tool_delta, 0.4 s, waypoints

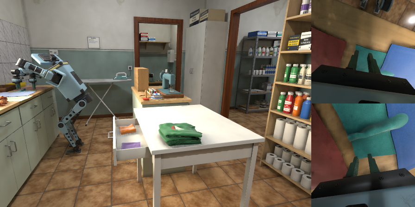R -1742 373 2217, 0 100 0, 5 0 -100, 28. L -1566 373 2251, -1 100 0, 31 0 -95, 27. Base. Camera 1291, 0 25 97, 100 -1 0

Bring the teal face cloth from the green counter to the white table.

R500499520 L500500519500500500500 B500500500
